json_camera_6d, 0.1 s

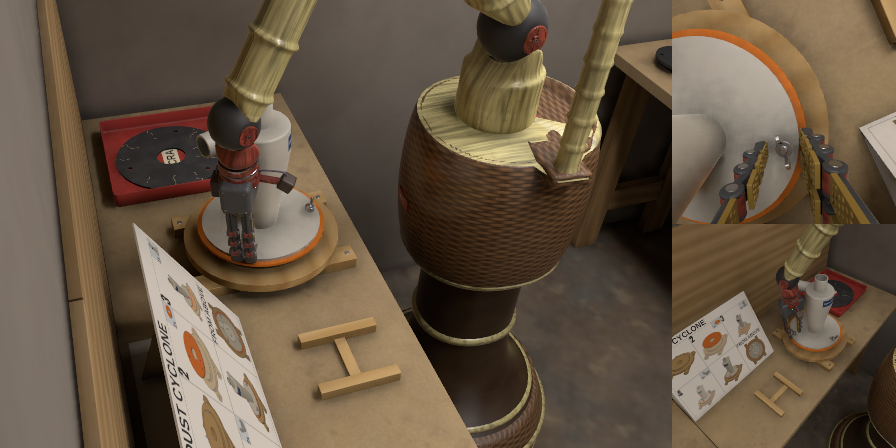R -162 35 1323, -2 68 73, -10 73 -68, 34. Camera 992, 5 -76 -65
{"arm": {"position": [-0.162, 0.035, 1.323], "rotation": [0.995, 0.091, -0.052, -0.102, 0.727, -0.679], "gripper": 0.034}}

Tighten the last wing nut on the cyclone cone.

{"arm": {"position": [-0.163, 0.036, 1.324], "rotation": [0.994, 0.093, -0.050, -0.102, 0.726, -0.681], "gripper": 0.034}}
